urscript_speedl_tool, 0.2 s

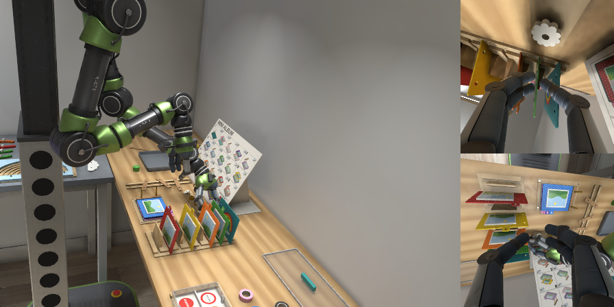R -103 594 1193, -9 97 23, -53 -25 81, 25, tips 0 -22 146, 12 20 147, -12 20 147. L 15 773 1263, 19 58 -79, 90 23 38, 7, tips 0 13 146, 12 -12 146, -12 -11 147. Base. Camera 1629, 5 39 92, 99 -12 0

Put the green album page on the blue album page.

speedl(in_tool([-0.001, -0.002, 0.000, 0.00, 0.00, 0.00]), a=5) # right
rq_move(204) # right
set_thumb([0.000, 0.000, 0.000]) # right
set_index([0.000, 0.000, 0.000]) # right
set_middle([0.000, 0.000, 0.000]) # right
speedl(in_tool([-0.013, 0.001, 0.037, 0.00, 0.00, 0.00]), a=5) # left
rq_move(240) # left
set_thumb([0.000, 0.000, 0.000]) # left
set_index([0.000, 0.000, 0.000]) # left
set_middle([0.000, 0.000, 0.000]) # left
set_base([0.000, 0.000, 0.00])
